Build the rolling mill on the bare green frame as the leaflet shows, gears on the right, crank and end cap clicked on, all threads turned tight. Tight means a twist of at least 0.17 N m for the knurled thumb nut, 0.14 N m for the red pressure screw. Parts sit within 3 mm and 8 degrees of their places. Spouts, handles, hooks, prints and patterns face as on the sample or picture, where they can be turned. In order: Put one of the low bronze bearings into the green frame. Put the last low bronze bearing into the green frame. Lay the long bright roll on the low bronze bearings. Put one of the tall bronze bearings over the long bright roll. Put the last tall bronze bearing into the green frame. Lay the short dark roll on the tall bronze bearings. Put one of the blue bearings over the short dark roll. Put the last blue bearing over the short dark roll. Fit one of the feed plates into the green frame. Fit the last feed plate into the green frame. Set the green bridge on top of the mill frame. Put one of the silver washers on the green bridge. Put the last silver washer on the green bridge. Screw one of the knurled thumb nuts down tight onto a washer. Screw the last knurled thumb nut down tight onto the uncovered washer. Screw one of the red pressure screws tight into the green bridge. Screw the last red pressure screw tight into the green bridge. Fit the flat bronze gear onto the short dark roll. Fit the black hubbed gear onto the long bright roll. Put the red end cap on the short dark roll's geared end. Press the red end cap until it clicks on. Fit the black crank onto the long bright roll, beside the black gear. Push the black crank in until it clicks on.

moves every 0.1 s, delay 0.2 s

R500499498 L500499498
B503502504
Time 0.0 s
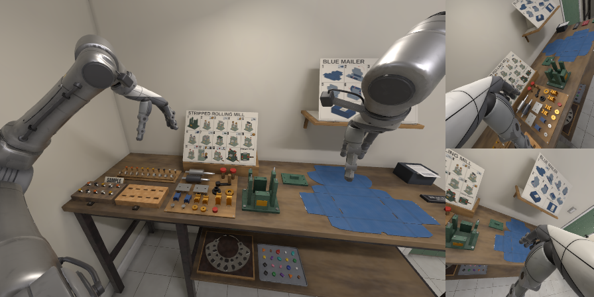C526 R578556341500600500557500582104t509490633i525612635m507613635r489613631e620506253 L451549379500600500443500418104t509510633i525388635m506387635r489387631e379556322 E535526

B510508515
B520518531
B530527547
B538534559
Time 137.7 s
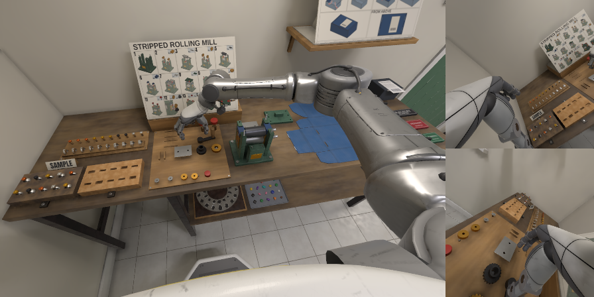C551 R471631370501600499401500483079t511503634i526598635m507599635r489543571e575562343 L360540304500600500516500401104t509510633i525388635m506387635r489387631e348547214 E491551

R482516479
R493516490
R500510497
hold
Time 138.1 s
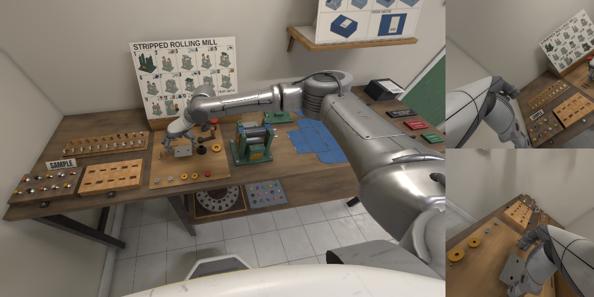C551 R461638359500600500402500483079t511503634i526598635m507599635r489543571e568565344 L360540305500600500516500401104t509510633i525388635m506387635r489387631e348547214 E491551

hold
hold
R501503499
R501508500501501500500
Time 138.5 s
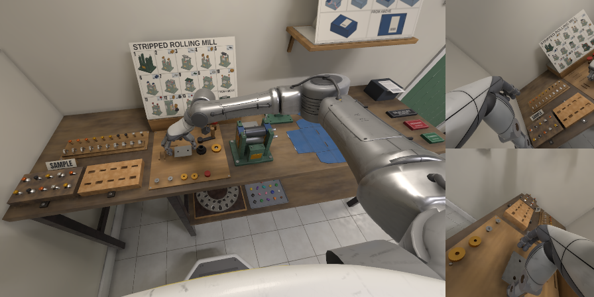C551 R461640359500600500402500483079t511503634i526598635m507599635r489543571e567567343 L360540305500600500516500401104t509510633i525388635m506387635r489387631e348547214 E491551

R501511500
R501510499
R501508499
R501506499
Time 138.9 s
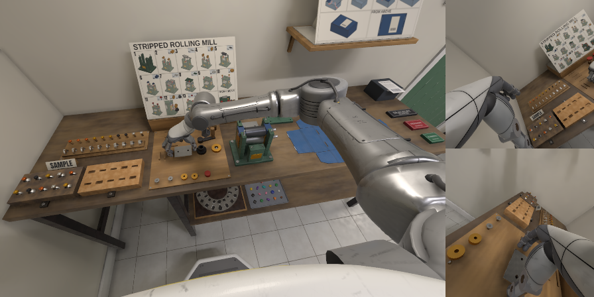C551 R461644359500600500401500484079t511503634i526598635m507599635r489543571e567569343 L360540305500600500516500401104t509510633i525388635m506387635r489387631e348547214 E491551

R501504499
hold
R501499499
Rt500501500i500498500m500498500
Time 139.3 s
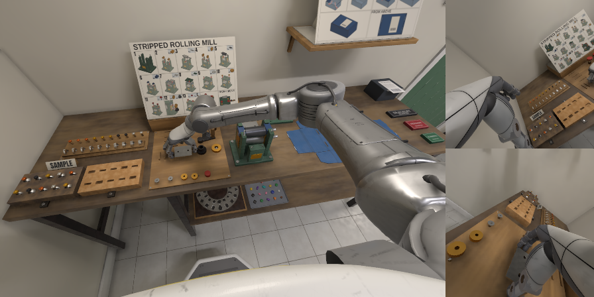C551 R461646359500600501401500483079t511503634i526598635m507599635r489543571e566571342 L360540305500600500516500401104t509510633i525388635m506387635r489387631e348547214 E491551

Rt501505500i500495500m500495500
Ri500495500
Rt501505500i500495500m500495500
Rt501505500i500495500m500495500
Rt500501500i500499500m499500500
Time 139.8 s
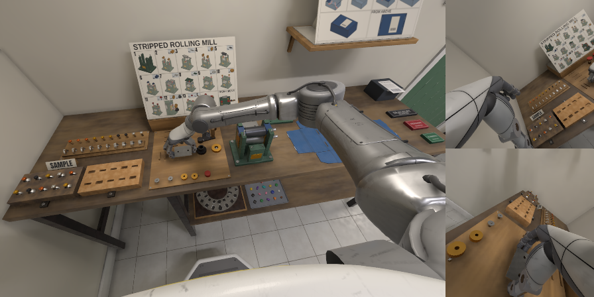C551 R461646359500600501401500483070t511507634i526594635m507594635r489543571e566571342 L360540305500600500516500401104t509510633i525388635m506387635r489387631e348547214 E491551

Rt500509500i500496500m500497500r500500499
Rt501519499i499492500m500493499r500500497
Rt501525498i499488500m500489499
Rt501524498m499489498r500500497
Rt501524497i499486499m499487498r500500497
Rt501524497r500500497
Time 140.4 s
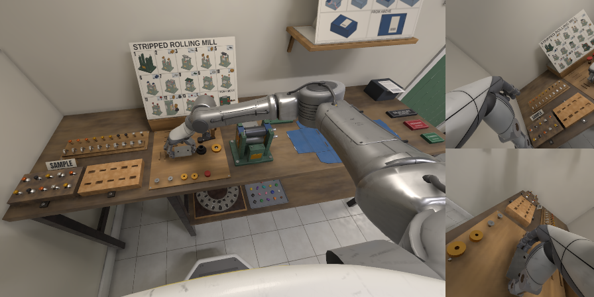C551 R461646359500600501401500483067t512509634i526592635m507593635r489543569e566571342 L360540305500600500516500401104t509510633i525388635m506387635r489387631e348547214 E491551

Rt501524497i499487499r500501497
R501498499t501525497m500488498r500501497
R501491499t501525497r500501497
R501481499t501525497r500501497
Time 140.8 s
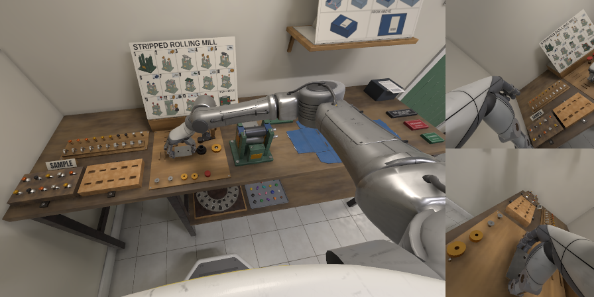C551 R461646359500600501401500483066t512509634i526592635m507592635r489544564e566571342 L360540305500600500516500401104t509510633i525388635m506387635r489387631e348547214 E491551

R501466499t501525497
R504454498t501525497r500501499e505472505
R515449498t501525497r500501499e515468504
R528452496t501525497r500501499e529469500
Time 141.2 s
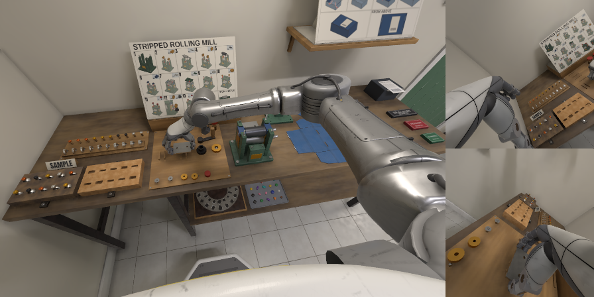C551 R461637359500600501401500483066t512509634i526592635m507592635r489545561e567568343 L360540304500600500516500401104t509510633i525388635m506387635r489387631e348547214 E491551

R540460495t501525497e538475496
R547466494t501525497e543479492
R552473493t501525497e547481488
R553474493t501525497e547481485
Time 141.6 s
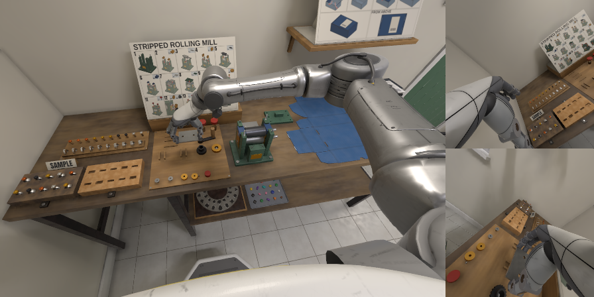C551 R472619358500600501401500484066t512509634i526592635m507592635r489546560e579555343 L360540305500600500516500401104t509510633i525388635m506387635r489387631e348547214 E491551

R554476493t501525497e546481482 Le500499500
R554476493t501525497e545482479
R554477493t501525497e544482476
R554477493t500525497e541483474
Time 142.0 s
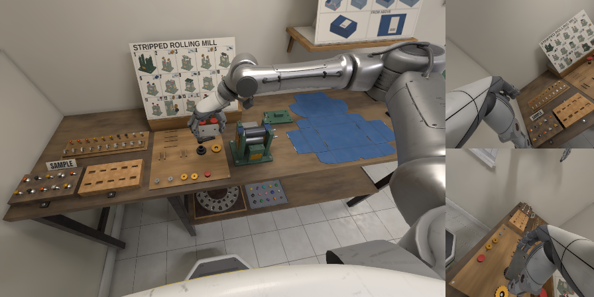C551 R493610355500600501401500484066t512509634i526592635m507592635r489546560e598547337 L360541305500600500516500401104t509510633i525388635m506387635r489387631e348547214 E491551

R554477493t500525497e540483471
R554478493t500525497e538484469
R555486493t500525497e536486467
R554499493t500525497
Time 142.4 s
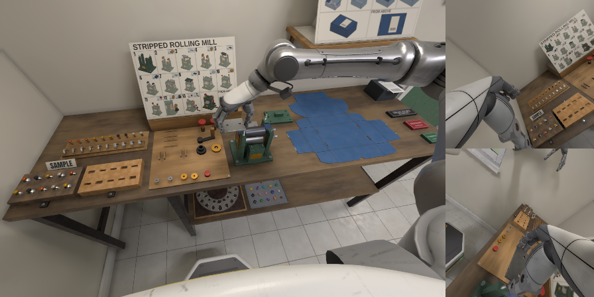C551 R514600353499600501401500484066t512509634i526592635m507592635r489546560e617540326 L360540305500600500516500401104t509510633i525388635m506387635r489387631e348547214 E491551

R543518495t500525497
R529532497t500525497
R514533498t500525497
R506523499t500525497
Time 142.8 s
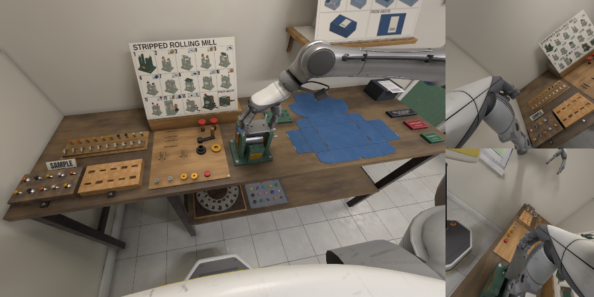C551 R533602351499600501401500483066t512509634i526592635m507592635r489546560e630537313 L360540305500600500516500401104t509510633i525388635m506387635r489387631e347547215 E491551

R501511499t500525497
Rt500525497
Rt500525497
Rt500525497
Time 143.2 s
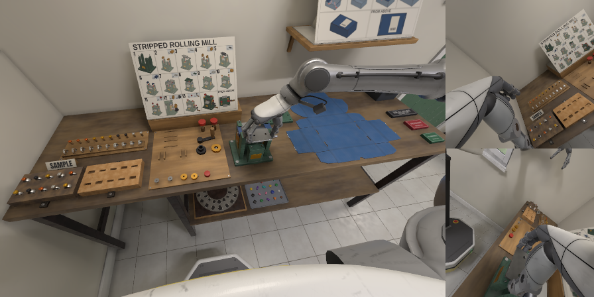C551 R535611350500600500401500483066t512509634i526592635m507592635r489546560e632541312 L360540305500600500516500401104t509510633i525388635m506387635r489387631e347547214 E491551

Rt500525497
R501501499502499501500t500525497
R501504498504499501500t500525497
R501508497504500501500t500525497
R501512497503500501500t500525497
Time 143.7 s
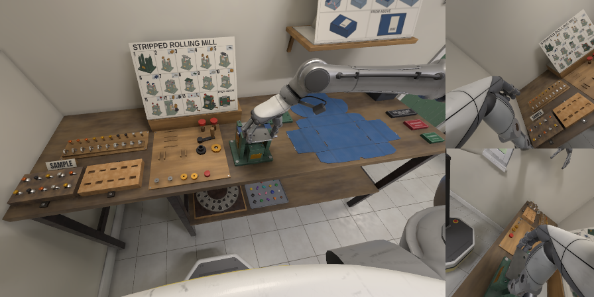C551 R535611351500600501401500483066t512509634i526592635m507592635r489546560e632541312 L360540305500600500516500401104t509510633i525388635m506387635r489387631e347547214 E491551

R501519498t500525497e499508502
R501525499t500525497e497510504
R501524500t500525497
R500519499t500525497
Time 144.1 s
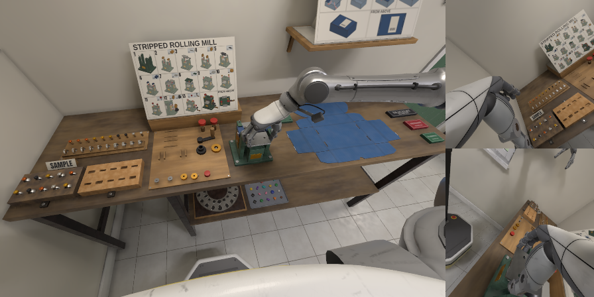C551 R535616350499600505402500483066t512509634i526592635m507592635r489546560e632544311 L360540305500600500516500401104t509510633i525388635m506387635r489387631e347547215 E491551

R500511499t500525497
R501508498t500525497
Rt500525497
R501501499t499525497
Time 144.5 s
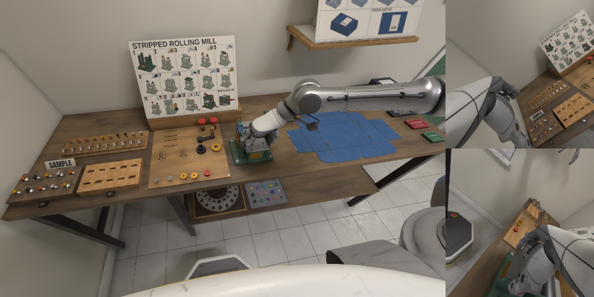C551 R535624350498600505402499482066t512509634i526592635m507592635r489546560e631547312 L360539305500600500516500401104t509510633i525388635m506387635r489387631e347546215 E491551

Rt499525497
Rt499525497
Rt499519499i499491500m500491499
Rt500506500i500497500m500497500
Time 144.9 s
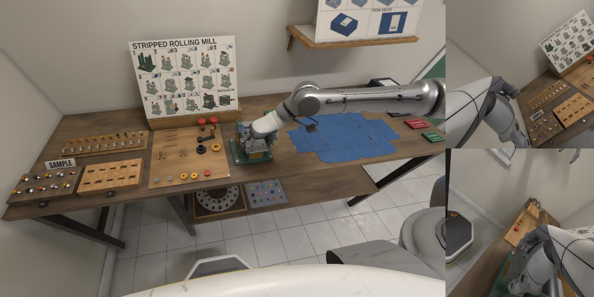C551 R535626350498600505402499483066t512509634i526592635m507592635r489546560e631547312 L360539305500600500516500401104t509510633i525388635m506387635r489387631e347546215 E491551

Rt500499500i500501500m500501500
hold
Ri500501500m500501500
Rt500499500i500501500m500501500
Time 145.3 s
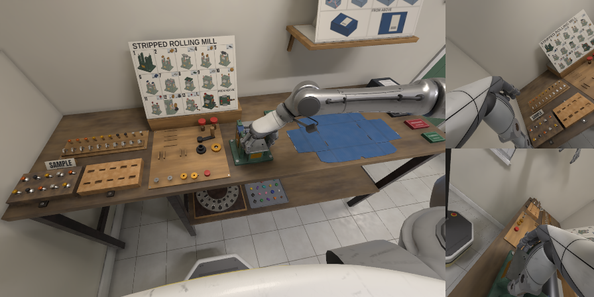C551 R535625350499600505402500483070t511507634i526593635m507593636r489546560e631547312 L360539305500600500516500401104t509510633i525388635m506387635r489387631e347546215 E491551

R501500499t500498500i500503500m500503500
Rt499495500i500505500m500505500r500499503
Rt499497500r500499506
Rr500499506
R501498499r500499506
R501490499r500499505
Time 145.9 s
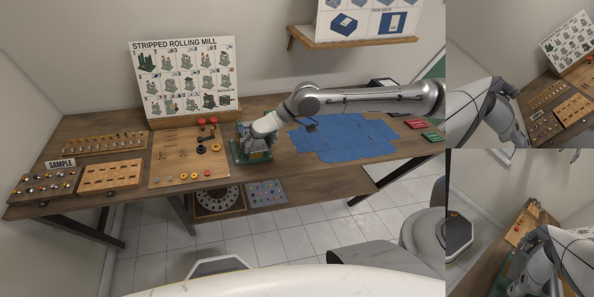C551 R535626350498600505402499483079t511503634i526598636m507599636r489545564e632547312 L360539305500600500516500401104t509510633i525388635m506387635r489387631e347546215 E491551

R501481499t500501500i500499500m500498500r500499504
R500473499t501505500i500495500m500495500
R500467499t501508500i500492500m500492500
R501461499t502510500i500490500m500490500
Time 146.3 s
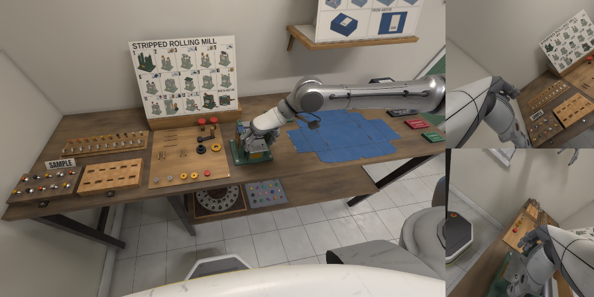C551 R535621350498600506402499483078t511503634i526598635m507598636r489544571e632546312 L360539305500600500516500401104t509510633i525388635m506387635r489387631e347546215 E491551

R502458500500501500500t502511500i500490500m500489500
R503456508500504500500t502510500i500489500m500489500
R506459518499508500500t502510500i500489500m500489500e499482498
R509476531499513500500t501509500i500489500m500493500e497490502
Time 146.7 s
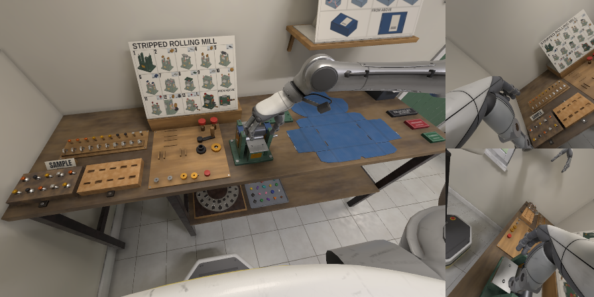C551 R535607350498600506401499483057t513514634i526587636m507587636r489544571e633539309 L360539305500600500516500401104t509510633i525388635m506387635r489387631e347546215 E491551

R512495541499517500500t501508500i500495500m500494500e496499505
R514509547499519500500t500502500i500496500m500496500e495507508
R515515548499520500500t500503500e493508510
R515518547500520500500i500497499m500498499e492509511
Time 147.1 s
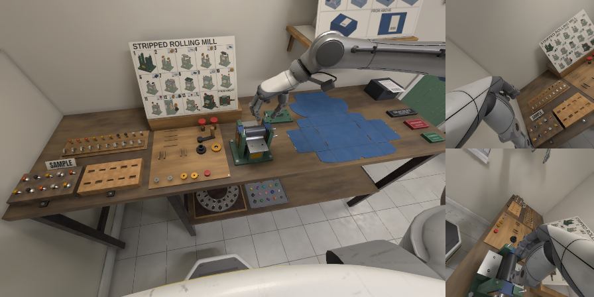C551 R539597364499600504400499503032t515527634i526574636m507575636r489544571e633534310 L360539305500600500516500401104t509510633i525388635m506387635r489387631e348546215 E491551

R515518546500520500500t501510498i499495499m500494498r500500498
R515518544500520500500t500501500i500501500m499500500r500500501
R516518541500520500500m500502501
R516519538501520500500m500503501
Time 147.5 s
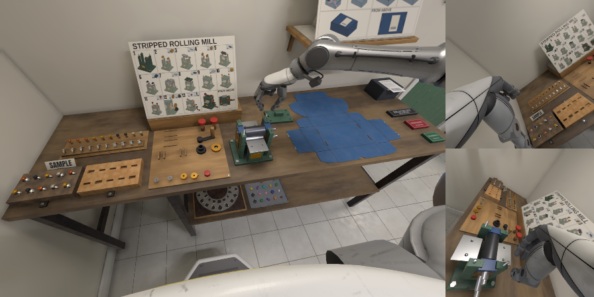C551 R545604384500600502405500531021t516532633i525570635m507570634r489544570e629538314 L360539305500600500516500401104t509510633i525388635m506387635r489387631e347546215 E491551

R516519536501520500500
R517519533500520499500
R518518530500520499500
R518519527500520499500e493508506
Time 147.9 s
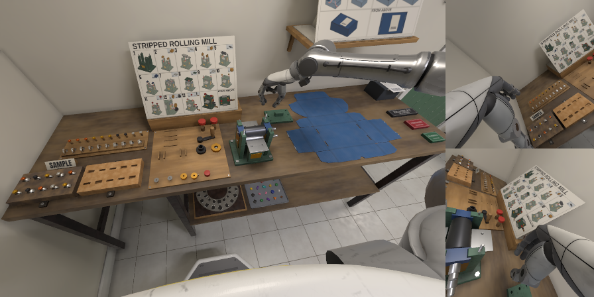C551 R551612399500600501417500556028t515529634i526573635m507573635r489544572e626543318 L360539305500600500516500401104t509510633i525388635m506387635r489387631e347547215 E491551

R518519524501520500500
R519518521501520500500
R520518518500520500500
R520519515500520500500
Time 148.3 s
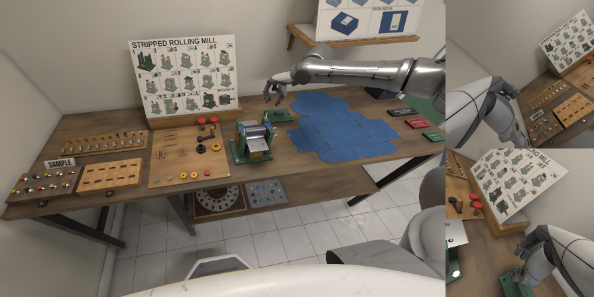C551 R558618410501600499436501577028t515529634i526573635m507573635r489544572e623545321 L360538305500600500516500401104t509510633i525388635m506387635r489387631e348546215 E491551

R520520514500520499500
R520519513500520499500
R519519512500520500500
R519520512500519500500
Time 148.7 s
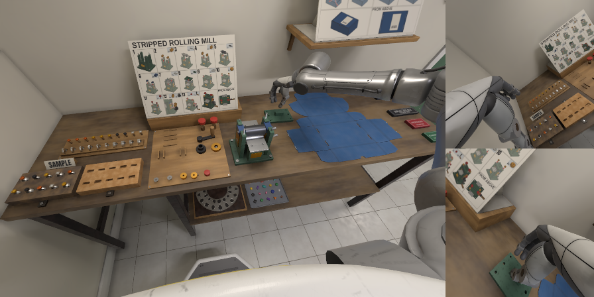C551 R566625417501600498460502591028t515529634i526573635m507573635r489544572e622550322 L360538305500600500516500401104t509510633i525388635m506387635r489387631e347546215 E491551

R518522511500517500500
R512521507500511499500
R507518503500506499500
R502510500
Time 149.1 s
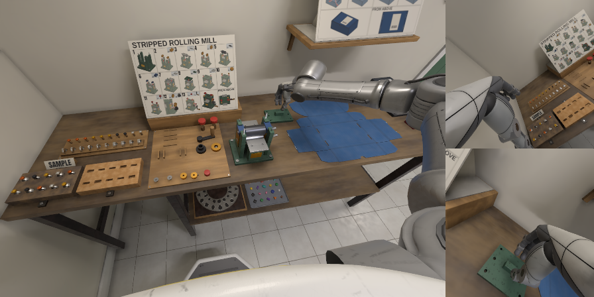C551 R573634422500600497484503599028t515529634i526573635m507573635r489544572e620557323 L360538305500600500516500401104t509510633i525388635m506387635r489387631e347546215 E491551

R501504499
hold
hold
hold
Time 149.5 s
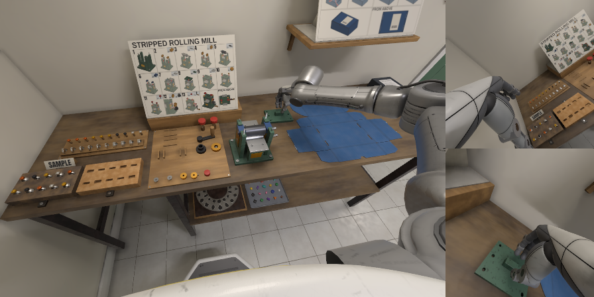C551 R574638423501600497487503599028t515529634i526573635m507573635r489544572e618561324 L360538305500600500516500401104t509510633i525388635m506387635r489387631e347546215 E491551

hold
R500499499
R499499499
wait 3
R501504499500501500500
R502509499e495504503
R501512499
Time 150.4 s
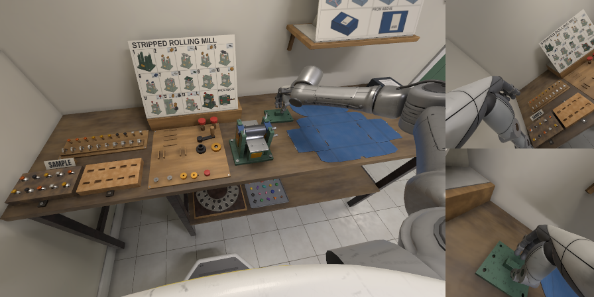C551 R574638423501600497487503599028t515529634i526573635m507573635r489544572e618561324 L360538305500600500516500401104t509510633i525388635m506387635r489387631e347546215 E491551

R501510499
R501510498
R501507499
hold
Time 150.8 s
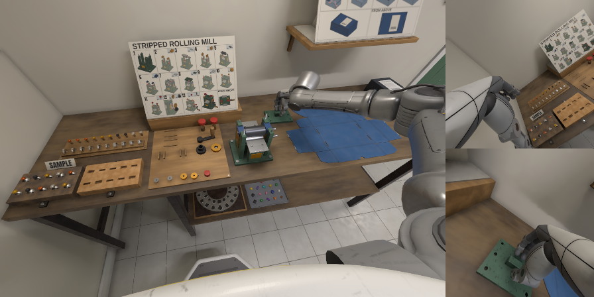C551 R574643423501600497488503599028t515529634i526573635m507573635r489544572e617563324 L360539305500600500516500401104t509510633i525388635m506387635r489387631e347547214 E491551

hold
hold
Rt501504500i500497500m500496500
Rt501505500i500495500m500495500
Rt501505500m500495500
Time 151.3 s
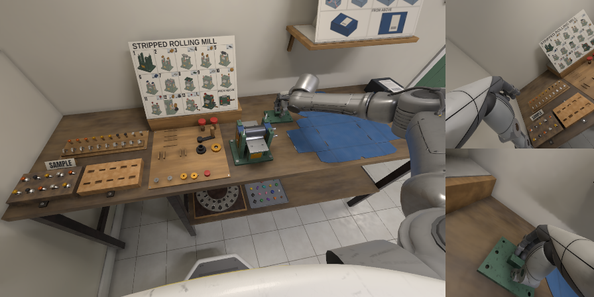C551 R574645423501600497488503599028t515529634i526573635m507573635r489544572e617565324 L360539305500600500516500401104t509510633i525388635m506387635r489387631e347546214 E491551

Rt501504500i500495500m500495500
Rt501503500i500495500m500495500
Rt501503500i500495500m500495500
Rt500499500i500499500m500499499
